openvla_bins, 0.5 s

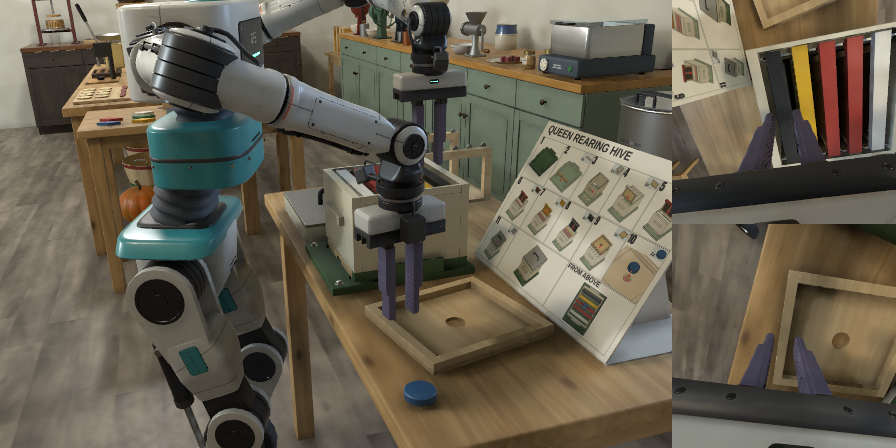R 99 127 976, 4 94 35, 90 -19 40, 30. L 181 -128 1240, 4 93 35, -97 13 -21, 27. Base. Camera 529, -4 -94 -35

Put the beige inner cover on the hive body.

129 158 140 128 128 129 0 112 83 137 120 178 146 76 128 128 128
